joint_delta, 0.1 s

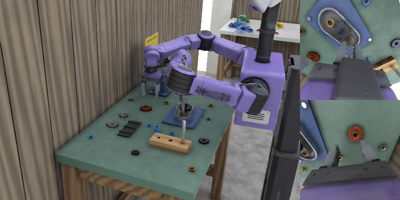R joints 104 18 74 74 76 100 -68, 570 -60 92, 0 0 -100, 100 1 0, 61. L joints 108 26 81 111 -40 -96 -34, 383 5 113, -10 -8 -99, -58 81 0, 24. Torso joints 715. Base. Camera 96 1508 807, 26 -87 -42, -95 -30 2

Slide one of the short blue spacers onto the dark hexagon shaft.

L539498509509540479520500
